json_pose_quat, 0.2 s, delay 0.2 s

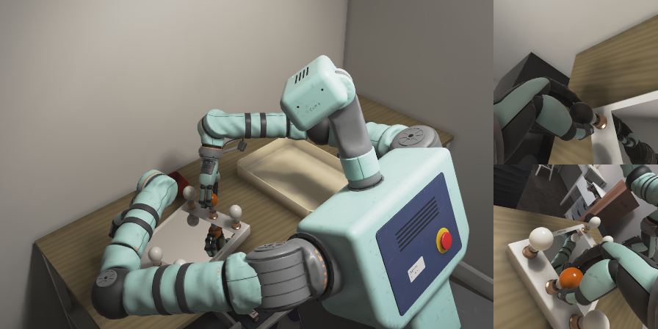R 615 0 96, 0 -1 -100, -45 89 -1, 34, tips 13 15 105, 17 62 105, 3 61 105. L 650 240 97, 0 0 -100, -79 -61 1, 34, tips 13 -15 105, 18 -63 106, 3 -62 105. Base. Camera -232 676 995, 58 -56 -59, -71 -70 -4
{"right": {"position": [0.615, 0.000, 0.096], "rotation": [0.001, 0.230, -0.973, 0.006], "gripper": 0.034, "thumb": [0.013, 0.015, 0.105], "index": [0.017, 0.062, 0.105], "middle": [0.003, 0.061, 0.105]}, "left": {"position": [0.650, 0.240, 0.097], "rotation": [0.003, 0.898, -0.440, -0.001], "gripper": 0.034, "thumb": [0.013, -0.015, 0.105], "index": [0.018, -0.063, 0.106], "middle": [0.003, -0.062, 0.105]}, "base": [0.000, 0.000, 0.000]}

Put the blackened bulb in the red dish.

{"right": {"position": [0.614, -0.002, 0.095], "rotation": [0.001, -0.218, -0.976, 0.004], "gripper": 0.045, "thumb": [0.013, 0.011, 0.105], "index": [0.017, 0.067, 0.105], "middle": [0.003, 0.067, 0.105]}, "left": {"position": [0.650, 0.239, 0.097], "rotation": [0.003, 0.614, -0.789, 0.001], "gripper": 0.045, "thumb": [0.013, -0.011, 0.105], "index": [0.018, -0.069, 0.106], "middle": [0.003, -0.068, 0.105]}}
